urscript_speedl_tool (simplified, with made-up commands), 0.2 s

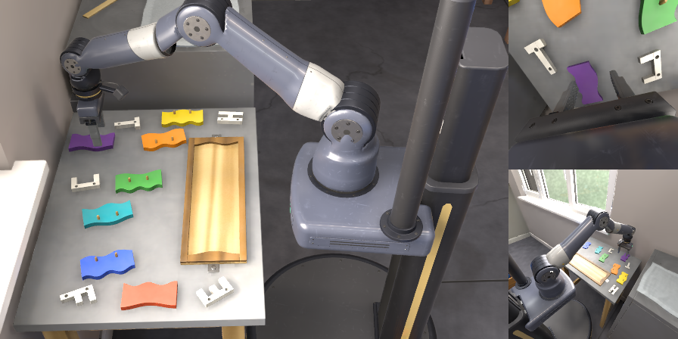R -393 1010 1159, 1 100 0, 7 0 -100, 63. Base. Camera 1921, 0 70 71, 100 0 0

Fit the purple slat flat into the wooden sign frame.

speedl(in_tool([-0.004, -0.072, 0.034, -0.03, 0.00, 0.14]), a=5)
rq_move(110)
set_base([0.000, 0.000, 0.00])
